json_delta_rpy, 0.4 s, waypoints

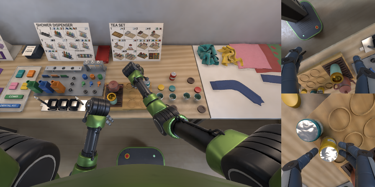R 615 18 886, -1 0 -100, -85 53 0, 52, tips 0 -35 145, 12 34 147, -12 35 146. L 341 232 967, 0 0 -100, 57 82 0, 126, tips 0 75 145, 12 -74 146, -12 -74 146. Base. Head 0 62. Camera 97 1 1694, 47 0 -88, 0 -100 0

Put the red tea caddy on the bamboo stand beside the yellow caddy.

{"right": {"position": {"x": 0.0, "y": 0.0, "z": 10.0}, "rotation": {"roll": 0.0, "pitch": 0.0, "yaw": 0.3}, "grip": 0.45, "thumb": {"thumb_x": 0.0, "thumb_y": -3.0, "thumb_z": 0.0}, "index": {"index_x": 0.0, "index_y": 2.3, "index_z": 0.0}, "middle": {"middle_x": 0.0, "middle_y": 1.0, "middle_z": 0.0}}, "left": {"rotation": {"roll": 0.0, "pitch": 0.0, "yaw": 0.3}, "thumb": {"thumb_x": 0.0, "thumb_y": 0.7, "thumb_z": -0.2}, "index": {"index_x": 0.0, "index_y": 0.1, "index_z": 0.1}, "middle": {"middle_x": 0.0, "middle_y": 0.1, "middle_z": 0.1}}, "base": {"forward": 0.2, "left": 0.1, "turn_left": 0.0}, "head": {"pan": -0.7, "tilt": -0.6}}
